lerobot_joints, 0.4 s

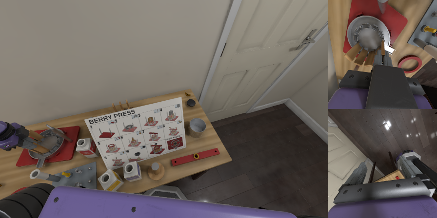R joints 147 68 29 53 -31 -118 -71, 450 -670 354, 0 0 -100, -100 6 0, 94. L joints 120 121 60 100 -70 -109 -40, 279 630 136, 0 0 -100, -85 -53 0, 8. Torso joints 796. Base. Head 6 54. Camera 122 7 722, 58 6 -81, 10 -100 0
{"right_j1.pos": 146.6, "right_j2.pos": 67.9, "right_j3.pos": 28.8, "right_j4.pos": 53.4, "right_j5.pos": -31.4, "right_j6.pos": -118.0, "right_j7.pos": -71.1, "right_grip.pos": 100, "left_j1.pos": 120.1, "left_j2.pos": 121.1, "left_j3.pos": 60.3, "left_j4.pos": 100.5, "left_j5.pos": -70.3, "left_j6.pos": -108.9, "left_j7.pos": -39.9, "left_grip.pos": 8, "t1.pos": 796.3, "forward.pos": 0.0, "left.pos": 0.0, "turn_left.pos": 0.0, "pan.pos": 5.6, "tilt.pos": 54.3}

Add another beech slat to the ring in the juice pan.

{"right_j1.pos": 146.6, "right_j2.pos": 67.9, "right_j3.pos": 28.8, "right_j4.pos": 53.4, "right_j5.pos": -31.4, "right_j6.pos": -118.0, "right_j7.pos": -71.1, "right_grip.pos": 100, "left_j1.pos": 120.5, "left_j2.pos": 121.0, "left_j3.pos": 58.4, "left_j4.pos": 99.9, "left_j5.pos": -71.9, "left_j6.pos": -106.6, "left_j7.pos": -40.8, "left_grip.pos": 0, "t1.pos": 796.3, "forward.pos": 0.0, "left.pos": 0.0, "turn_left.pos": 0.0, "pan.pos": 5.6, "tilt.pos": 54.3}
